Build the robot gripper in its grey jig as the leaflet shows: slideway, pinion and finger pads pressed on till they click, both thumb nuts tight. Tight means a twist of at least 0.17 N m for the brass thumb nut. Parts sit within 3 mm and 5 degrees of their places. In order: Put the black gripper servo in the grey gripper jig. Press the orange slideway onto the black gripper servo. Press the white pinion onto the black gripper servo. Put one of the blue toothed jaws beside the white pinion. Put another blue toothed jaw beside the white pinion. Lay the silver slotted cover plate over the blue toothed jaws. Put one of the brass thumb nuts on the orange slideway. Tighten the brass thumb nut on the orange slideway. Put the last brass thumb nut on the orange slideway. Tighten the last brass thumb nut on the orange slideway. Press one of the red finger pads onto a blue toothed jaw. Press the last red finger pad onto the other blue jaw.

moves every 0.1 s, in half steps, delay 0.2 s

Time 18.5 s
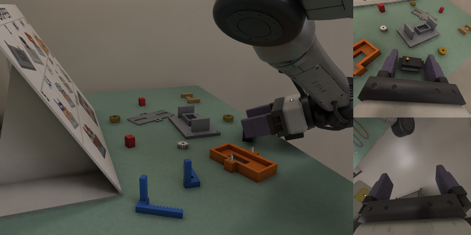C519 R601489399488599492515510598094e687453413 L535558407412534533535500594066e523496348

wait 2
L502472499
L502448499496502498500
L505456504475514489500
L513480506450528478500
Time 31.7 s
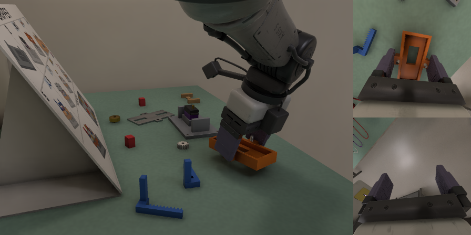C519 R601489399488599492515510598094e687453413 L524553382480594527581500558069e502484298

L458458610499522505500e516472579
L456472614501524506500e521480583
L456488611500524504500
L458500606500522500500
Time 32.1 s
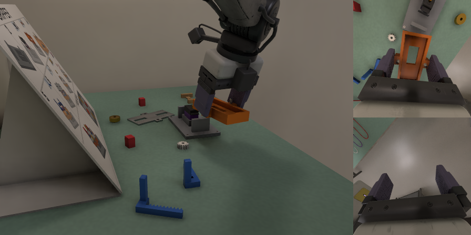C519 R601489399488599492515510598094e687453413 L516545403482594528589504545069e505478314

L467514589501520495500
L477524567503516494500
L486530536502510496500
L494528510
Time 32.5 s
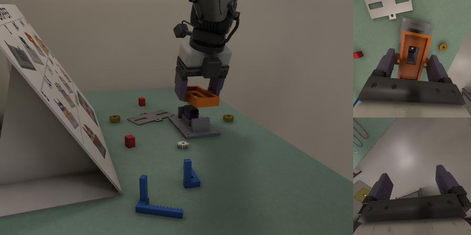C519 R601489399488599492515510598094e687453413 L508547423489594531595501531069e511482329

L499518498
hold
L500502500
hold
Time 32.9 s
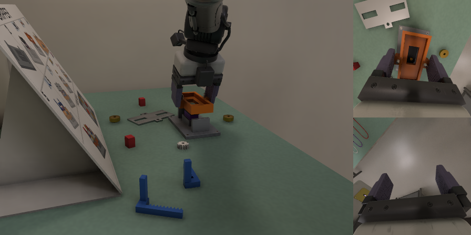C519 R601489399488599492515510598094e687453413 L508551424490594532595500530069e511484331

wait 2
L500502500
L500504500
L500506500
L500508500
